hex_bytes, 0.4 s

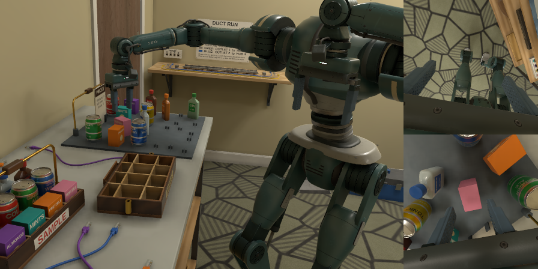R -260 371 1227, -1 100 -1, -64 -1 -77, 52. L 274 211 756, 0 100 0, -67 0 75, 110. Base. Camera 1304, 2 35 94, 100 -6 0

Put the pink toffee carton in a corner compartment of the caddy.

80A80C92E80B7F8800874800800800800800800000800800800
